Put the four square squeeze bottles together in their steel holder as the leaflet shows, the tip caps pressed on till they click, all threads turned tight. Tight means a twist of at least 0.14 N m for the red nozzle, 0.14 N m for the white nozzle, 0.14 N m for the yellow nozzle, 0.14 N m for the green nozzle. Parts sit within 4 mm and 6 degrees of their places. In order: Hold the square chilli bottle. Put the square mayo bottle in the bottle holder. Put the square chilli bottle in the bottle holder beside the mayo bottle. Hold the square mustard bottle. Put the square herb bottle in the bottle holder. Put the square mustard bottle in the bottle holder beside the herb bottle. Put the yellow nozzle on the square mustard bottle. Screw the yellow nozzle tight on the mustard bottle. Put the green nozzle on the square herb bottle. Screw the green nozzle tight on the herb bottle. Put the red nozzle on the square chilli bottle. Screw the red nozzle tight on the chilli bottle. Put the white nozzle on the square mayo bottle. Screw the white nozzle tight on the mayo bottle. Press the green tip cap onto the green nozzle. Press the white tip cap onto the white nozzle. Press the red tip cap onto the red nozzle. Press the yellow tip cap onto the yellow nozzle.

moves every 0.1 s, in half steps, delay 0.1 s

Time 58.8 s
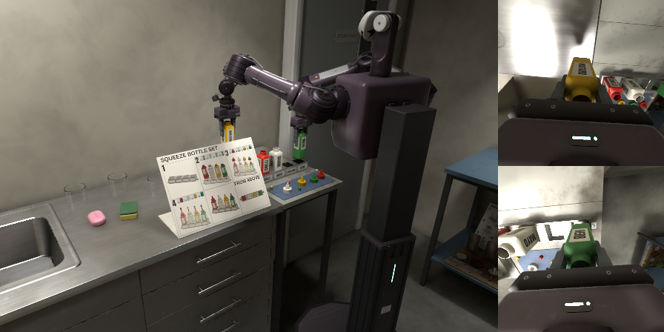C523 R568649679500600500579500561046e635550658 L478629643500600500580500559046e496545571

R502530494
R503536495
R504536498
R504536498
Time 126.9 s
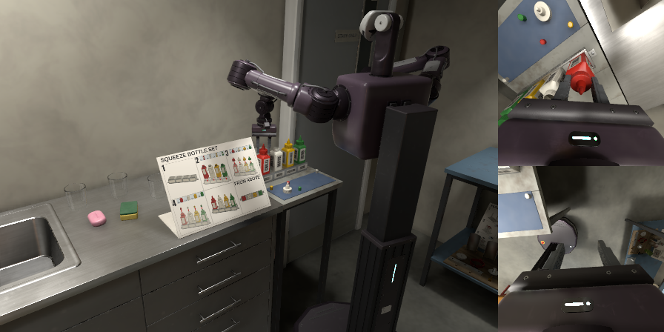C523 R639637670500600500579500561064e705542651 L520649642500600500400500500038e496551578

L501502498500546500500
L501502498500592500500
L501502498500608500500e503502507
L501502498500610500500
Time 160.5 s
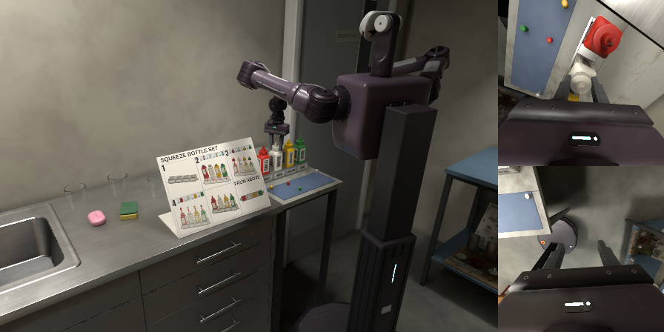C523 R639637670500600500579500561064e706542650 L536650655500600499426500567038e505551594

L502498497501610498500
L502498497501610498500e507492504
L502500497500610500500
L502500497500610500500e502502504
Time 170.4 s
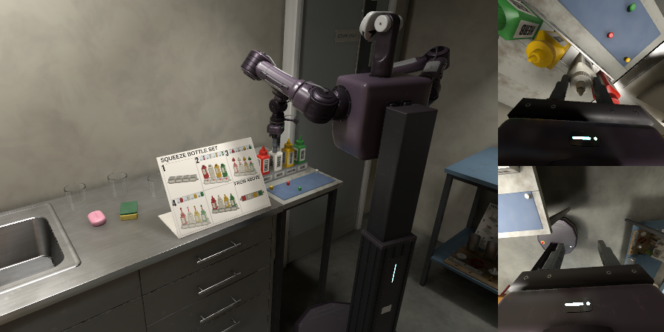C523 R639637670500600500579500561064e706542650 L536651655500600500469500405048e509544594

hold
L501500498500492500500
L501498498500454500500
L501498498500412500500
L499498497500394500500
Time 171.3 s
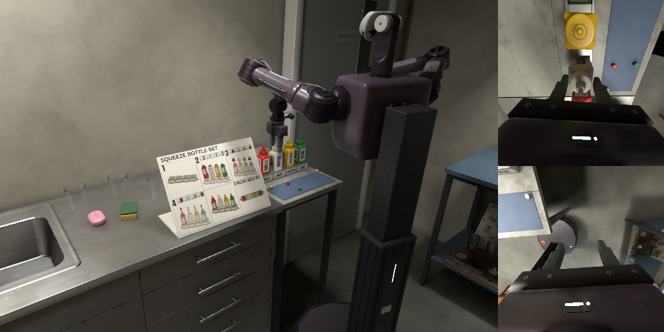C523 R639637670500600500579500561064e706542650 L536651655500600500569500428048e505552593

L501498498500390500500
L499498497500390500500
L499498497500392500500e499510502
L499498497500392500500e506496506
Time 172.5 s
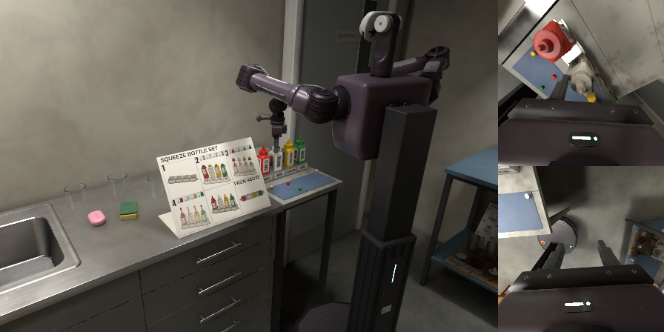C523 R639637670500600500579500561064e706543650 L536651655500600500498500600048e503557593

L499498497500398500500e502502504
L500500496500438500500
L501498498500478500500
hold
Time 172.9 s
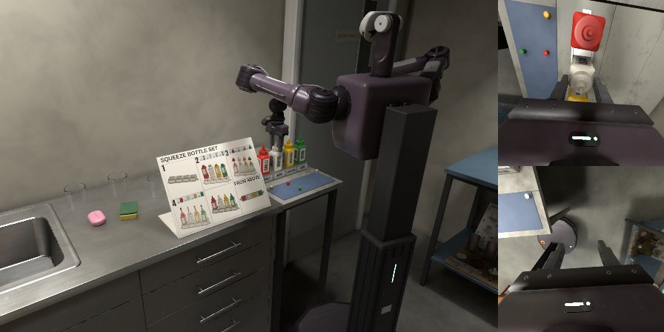C523 R639637670500600500579500561064e706543650 L536651655500600500435500576048e503556593

hold
L499498497500502500480
hold
hold
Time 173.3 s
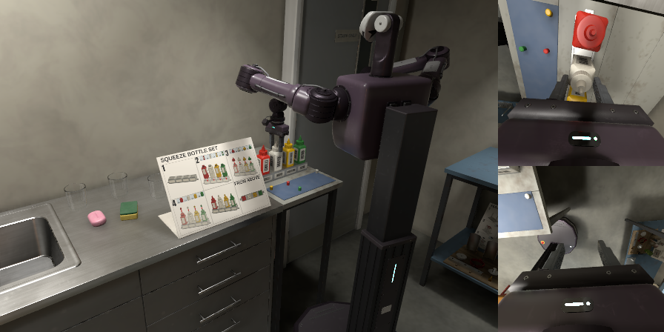C523 R639637670500600500579500561064e706543650 L536651655500600500433500575048e503556593

hold
hold
hold
L500500496500508500500
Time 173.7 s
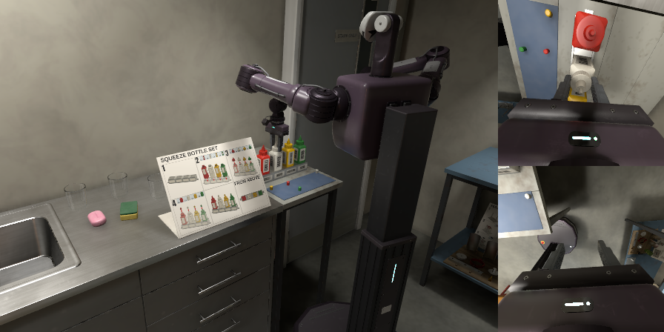C523 R639637670500600500579500561064e706543650 L536651655500600500434500575038e503556593

L500500496500546500500
L499500497500586500500e510478506
L499500497500606500500
L499500497500610500500
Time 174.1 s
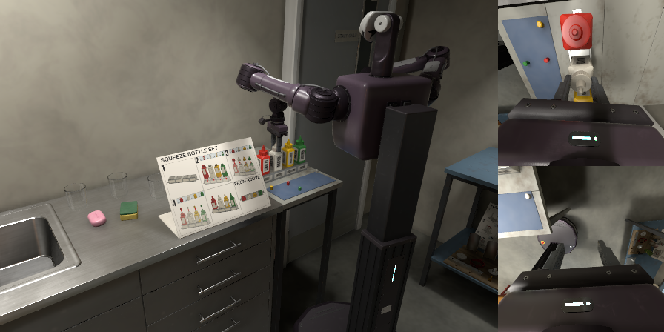C523 R639637670500600500579500561064e706542650 L536651655500600500463500593038e504554593

L499500497500610500500
L499500497500610500500e515476507
L499500497500608500500
L500500496500610500500e506496506
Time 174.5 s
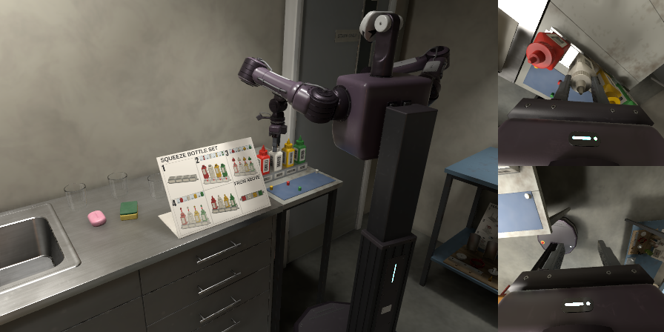C523 R639638670500600500579500561064e706543650 L536651655500600500544500590038e506549594

L500500496500610500500
L499500497500610500500e502502504
L499500497498610499500e501504503
L499500497498608499500e500508504
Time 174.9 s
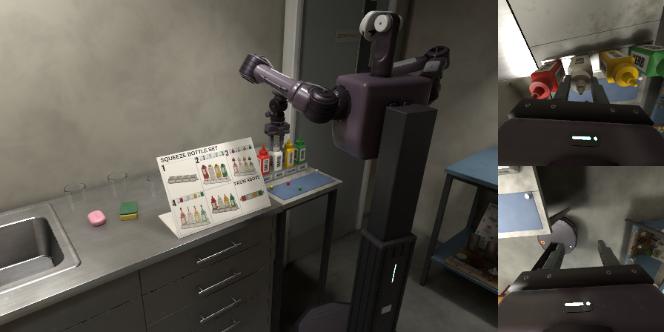C523 R639638670500600500579500561064e706543650 L536651655500600500599500517038e507548594

L500500496500608500500
L500500496500610500500e502504504
L499500497500610500500
L499500497498604499500e503504507
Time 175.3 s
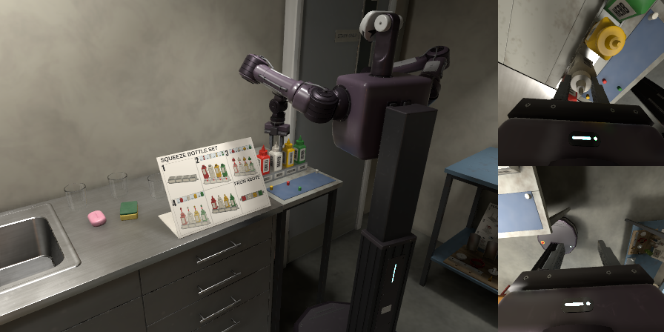C523 R639638670500600500579500561064e706542650 L536651655500600501585501447038e507548594

L499500497498578499500
L499500497500552500500
L500500496500546500500
L502500497500548500500e503508507
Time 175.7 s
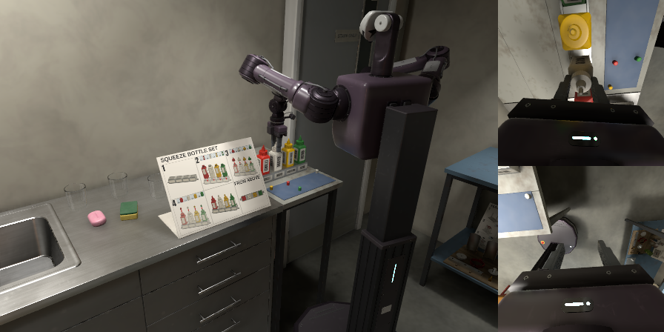C523 R639637670500600500579500561064e706542651 L536651655500600500540500408038e507548594

L499500497500542500500e498516503
L499500497500532500500
L499500497500520500500
L499500497500512500500
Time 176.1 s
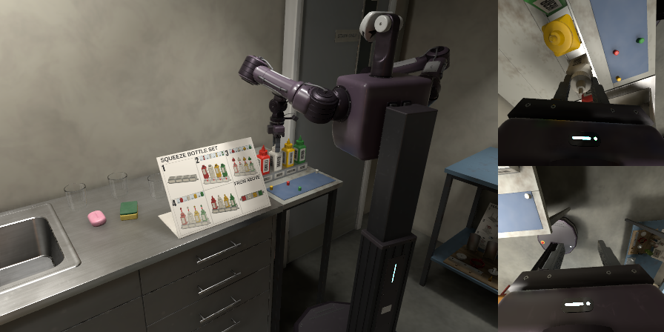C523 R639637670500600500579500561064e706543650 L536651655500600500514500401038e506549594

hold
hold
L500500496500508500513
hold
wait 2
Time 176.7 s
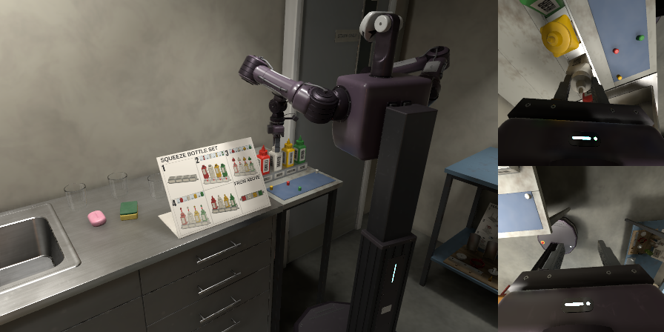C523 R639637671500600500579500561064e706543650 L536651655500600500512500401037e506549594

hold
hold
hold
hold
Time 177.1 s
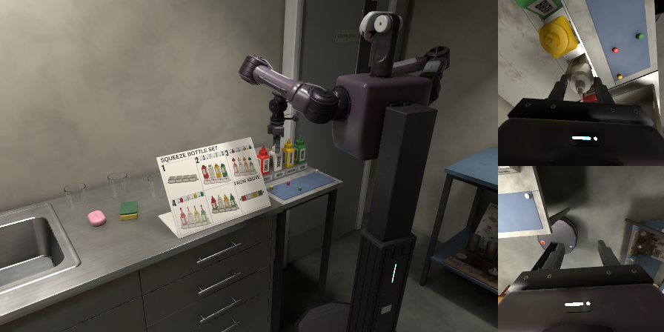C523 R639637670500600500579500561064e706543650 L536651654500600500509500400050e506549594

L500476500500500500500
L502452497500496500500
L515428476500484500500
L530420453500470500500
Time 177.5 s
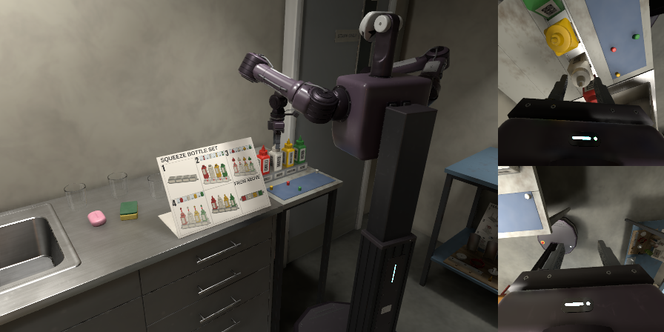C523 R639638671500600500579500561064e706543650 L536644654500600500512500401050e507546592

L547454426500460500500
L560504405500458500500
L560550405497466501500
L552576417498476499500
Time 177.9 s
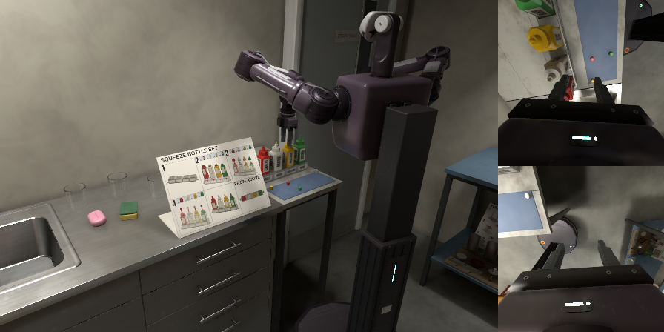C523 R639637670500600500579500561064e706543650 L547639637500600501539501408050e502544584

L549586427500484500500e498540522
L544582433500488500500e503538528
L538570444498490499500
L529560454500492500500
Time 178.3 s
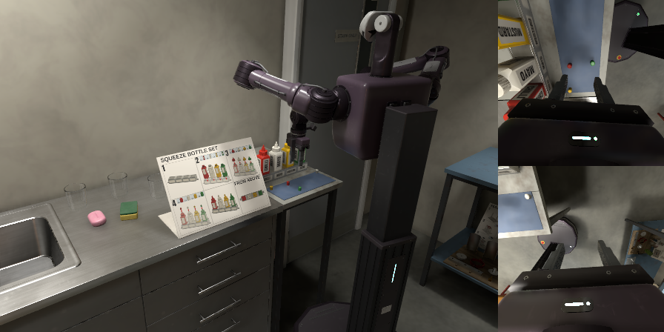C523 R639637671500600500579500561064e705542651 L557657622500600500550500413050e502552589

L519548467
L513538480501498498500
L504528490
L500520496
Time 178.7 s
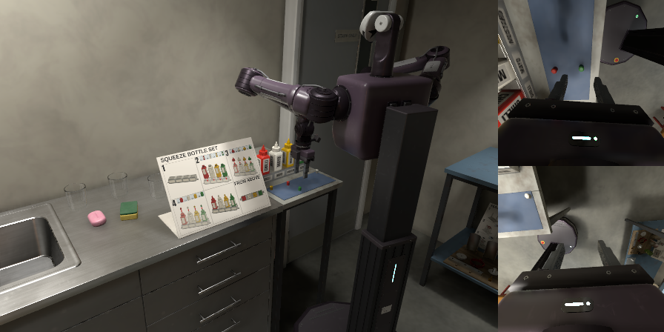C523 R639637670500600500579500561064e705542651 L561667617500600500553500415050e503560593

L499512497
hold
L501500498
hold
hold
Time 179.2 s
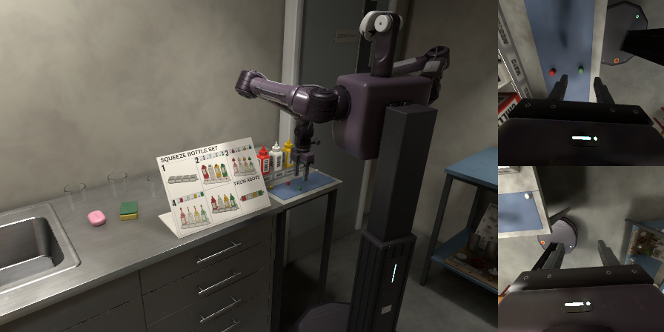C523 R639637670500600500579500561064e705542651 L561670617500600500553500415050e503562594

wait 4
L499516497500500500476
L499536497
L501550498
L500554500
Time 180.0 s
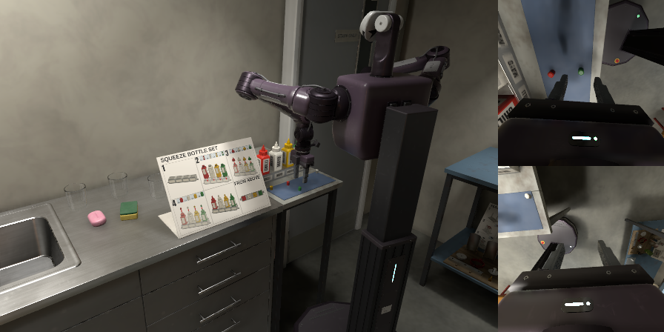C523 R639637670500600500579500561064e705542651 L561674617500600500553500415050e503564595

L501546498
L499532497
L499516497
hold
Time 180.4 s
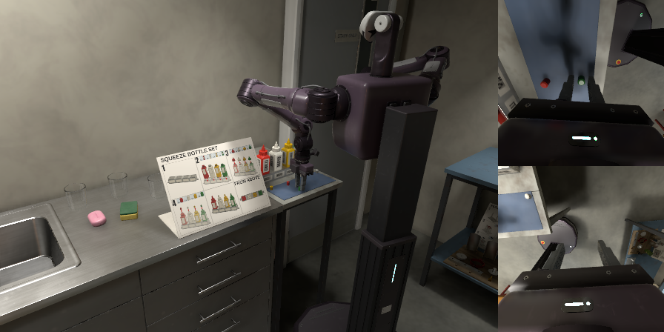C523 R639637671500600500579500561064e705542651 L562684617500600500553500415026e505571597

hold
L499498497500498500481
hold
L499498497500500500500
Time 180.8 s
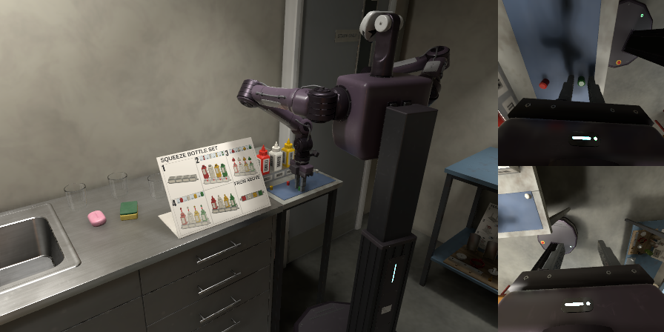C523 R639637670500600500579500561064e705542650 L561684617500600500554500416026e505571597

hold
hold
L501500498
hold
hold
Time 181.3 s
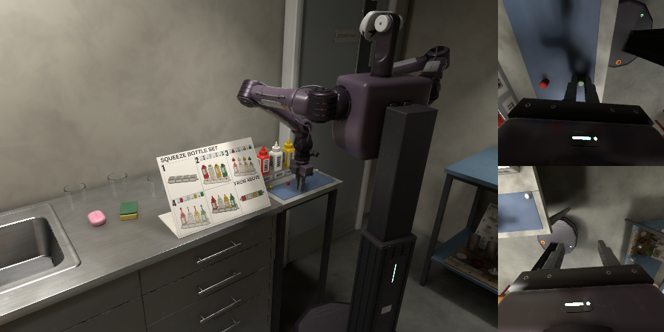C523 R639637670500600500579500561064e705542651 L561684617500600500553500415013e505571597

hold
L500484507
L502466520
L504440538
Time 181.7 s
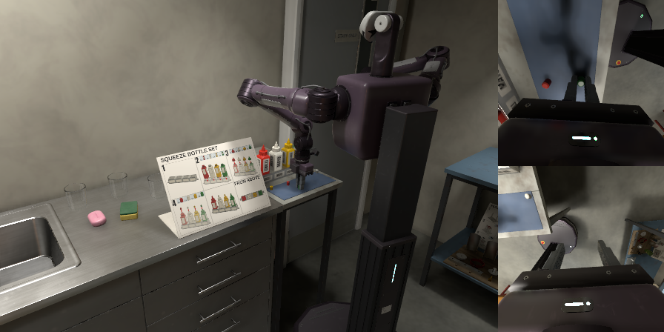C523 R639637670500600500579500561064e705542651 L562682618500600500553500415013e505571597

L506418554
L507408564
L508404566
L506402565
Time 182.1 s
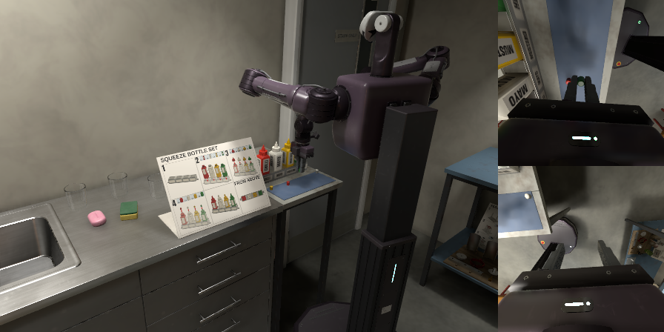C523 R639637670500600500579500561064e705542651 L563664631500600500553500415013e506561598

L504404564
L507404564e533442511
L508406566e544432513
L507418578e550448522
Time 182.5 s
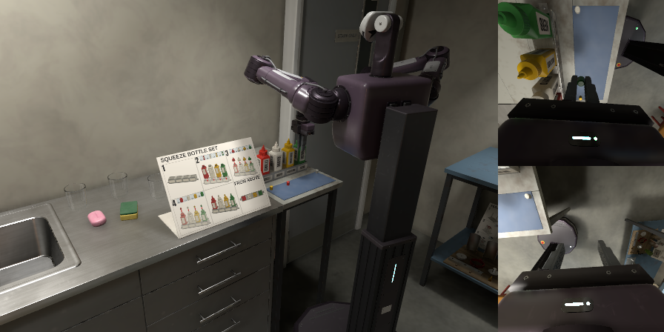C523 R639638670500600500579500561064e705543650 L564643646500600500553500415013e511549600

L508436588e563456531
L509462591e571470538
L508484588e569490541
L506500573
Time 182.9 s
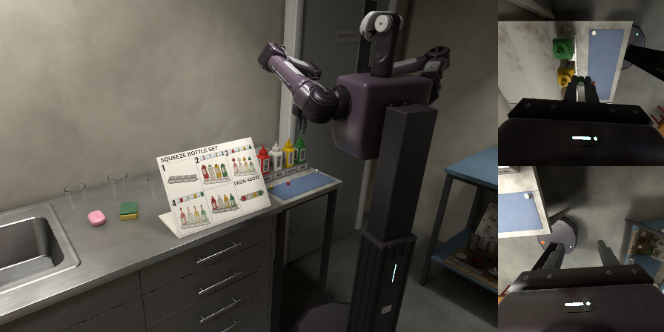C523 R639637670500600500579500561064e705542650 L566631665500600499553499415013e524539605

L504506557
L501512539
L499516523
L501516510
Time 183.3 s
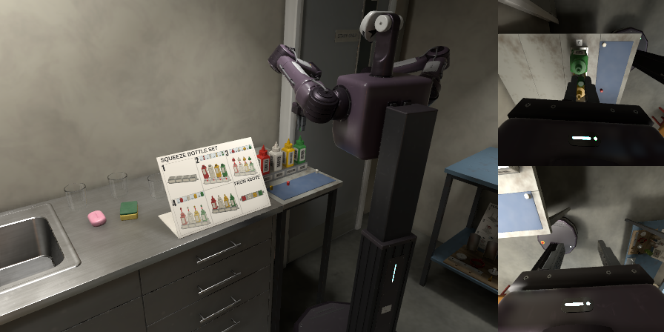C523 R639638671500600500579500561064e705542651 L567633678500600499553499415013e535541612

L499512502
L499508497
L499504494
L499502494
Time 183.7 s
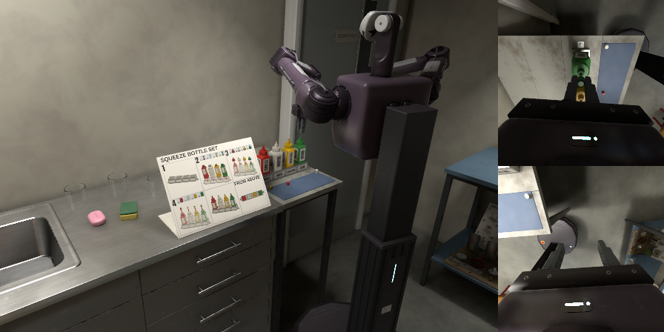C523 R639637670500600500579500561064e706542650 L568636679500600500553500415013e536543614

hold
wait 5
L499506497
L499514497
L498520496
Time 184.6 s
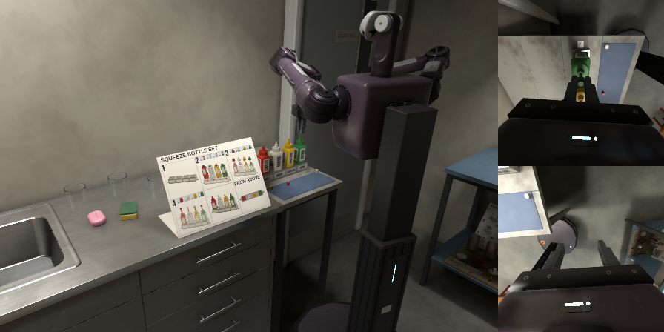C523 R639637670500600500579500561064e706542650 L568636679500600500553500415013e536543614

L497520498
L498518496
L499514497
L499510497
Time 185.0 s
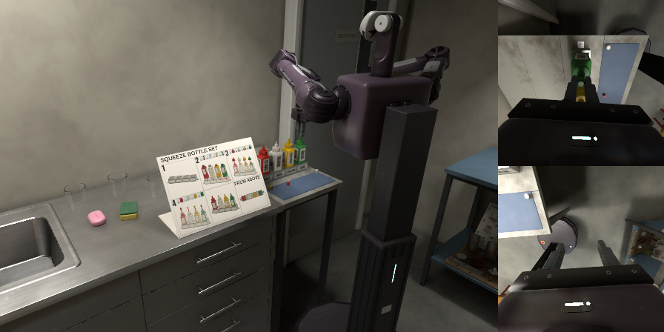C523 R639637671500600500579500561064e705542650 L567641679500600499553500415013e536546615

L499510497
L499514494
L498516496
L498516496
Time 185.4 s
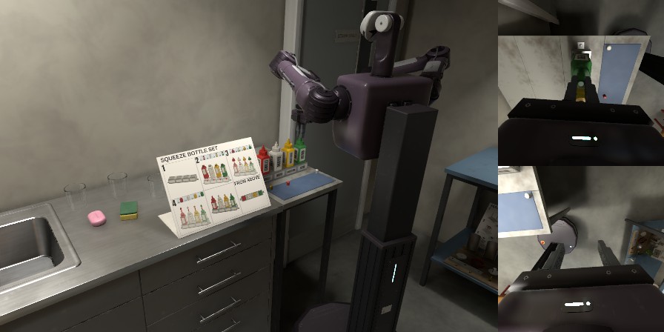C523 R639637670500600500579500561064e705542651 L568642679500600500553500415013e536547615

hold
hold
L499508494498500499513
L499502494
L498500496500500500500
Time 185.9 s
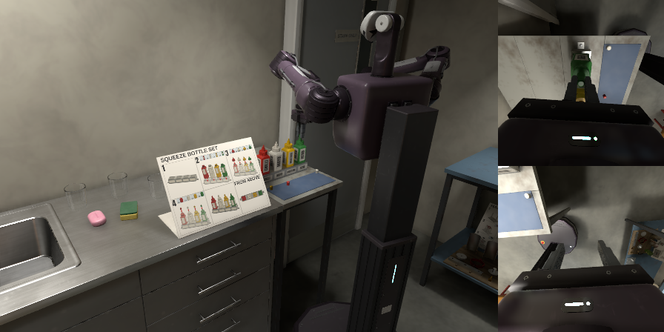C523 R639638670500600500579500561064e705542651 L568642679500600500554500416013e536547615

hold
hold
hold
hold
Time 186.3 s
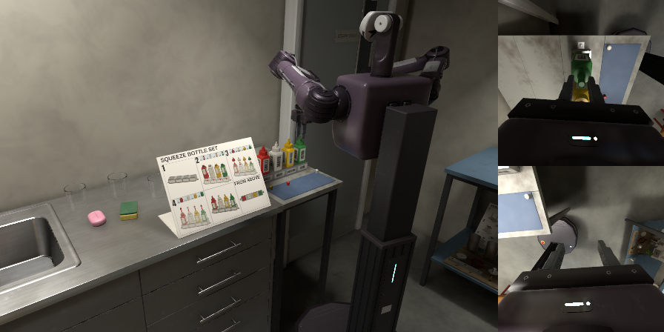C523 R639638671500600500579500561064e706542650 L567643679500600499553500415026e536547615

hold
L499500497
hold
hold
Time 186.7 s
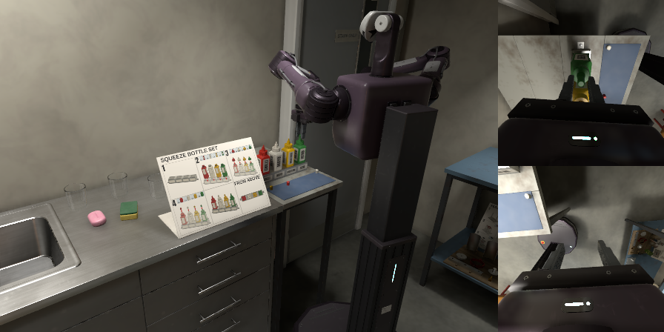C523 R639637670500600500579500561064e706542650 L567642679500600500553500415026e536547615

L500478496500494500500
L502460494500480500500
L513456487500450500500
L527464479500420500500e506492499
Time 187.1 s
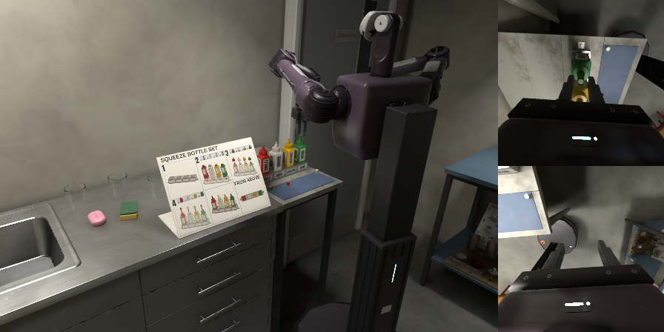C523 R639637671500600500579500561064e706542650 L568638679500600500559500419026e535545614

L538486474500402500500e508498503
L544516471500400500500e507520511
L548556469500416500500e512536519
L548586469500438500500e517546522
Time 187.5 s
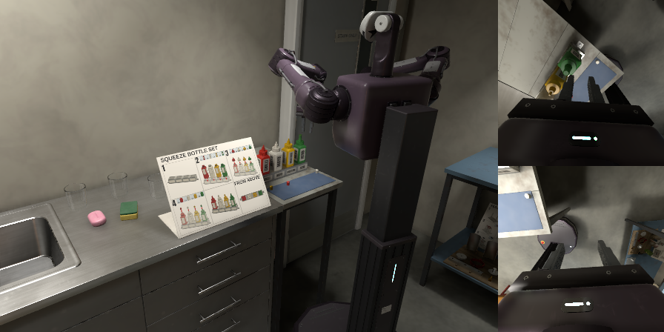C523 R639637670500600500579500561064e706542650 L577637674500600500598500482026e536547615

L544594471500454500500e517562525
L538588474500464500500e517564522
L530576479502474501500
L522562483502482501500
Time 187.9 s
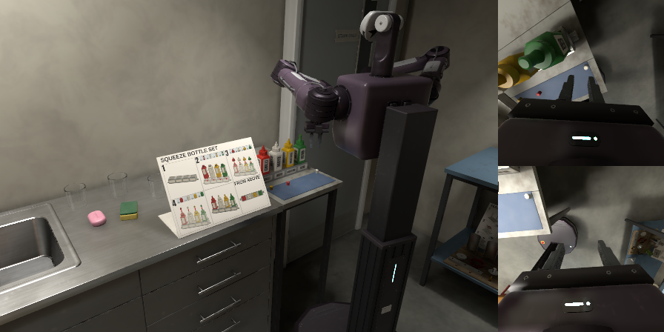C523 R639637671500600500579500561064e705542651 L586655669500600499599500513026e538557619

L516548486501488498500
L508536491501492498500
L500526496
L499518497
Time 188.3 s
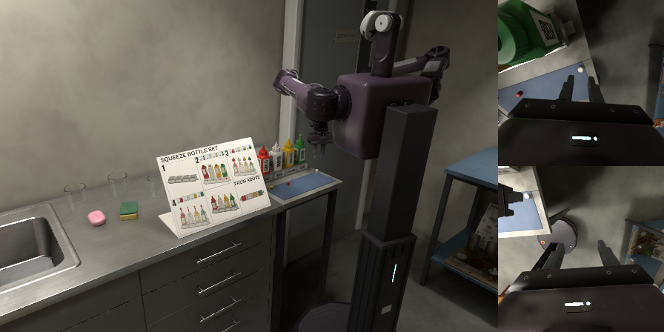C523 R639637670500600500579500561064e705542651 L590667667500600500597500524026e540565621

L500510496
L499504497
hold
hold
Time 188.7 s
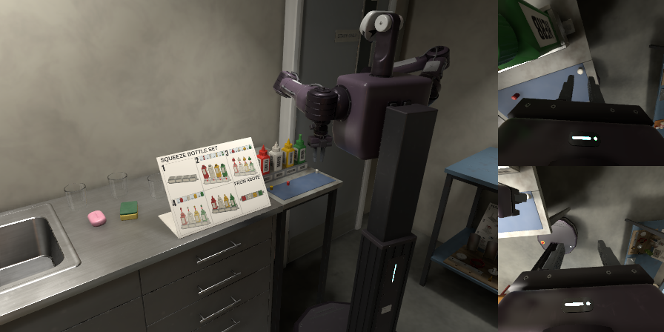C523 R639637671500600500579500561064e705542651 L590670667500600500597500524026e541566621

hold
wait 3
L499514494
L499534494
L497550493
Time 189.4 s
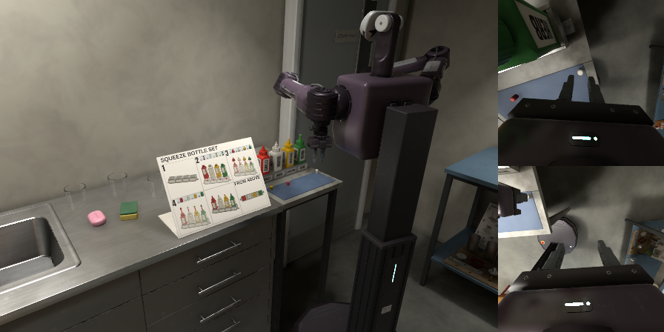C523 R639637670500600500579500561064e705542651 L590673666500600500597500524026e542569621

L497554493
L498544496
L499532497
L499516497
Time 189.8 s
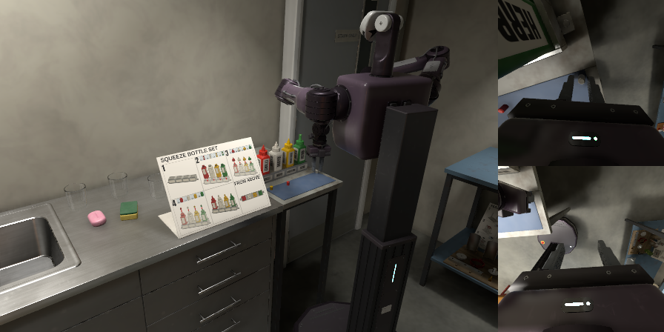C523 R639637671500600500579500561064e705542651 L589683666500600500597500524026e543574622

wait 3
L499498497
hold
L499498497500500500481
hold
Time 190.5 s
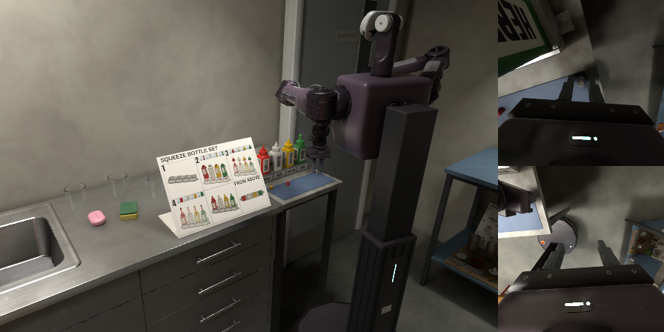C523 R639637671500600500579500561064e705542651 L590684666500600500597500524026e544575622

hold
hold
hold
hold
hold
